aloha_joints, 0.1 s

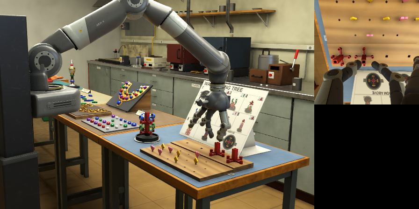R joints 28 52 -15 80 0 58 -138, 575 -393 89, 0 0 -100, 26 97 0, 27, tips 0 -27 176, 30 125 157, 0 24 179, -30 125 157. Torso joints 832. Base. Camera -616 -1223 480, 71 68 -19, 70 -72 1
[0.483, 0.911, -0.264, 1.396, 0.003, 1.018, -2.410, 0.18, 0.000, -0.027, 0.176, 0.030, 0.125, 0.157, 0.000, 0.024, 0.179, -0.030, 0.125, 0.157, 0.832, 0.000, 0.000, 0.000]

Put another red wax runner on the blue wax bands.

[0.502, 0.932, -0.252, 1.372, -0.006, 1.008, -2.447, 0.18, 0.000, -0.027, 0.176, 0.030, 0.124, 0.157, 0.000, 0.024, 0.179, -0.030, 0.125, 0.156, 0.832, 0.000, 0.000, 0.000]
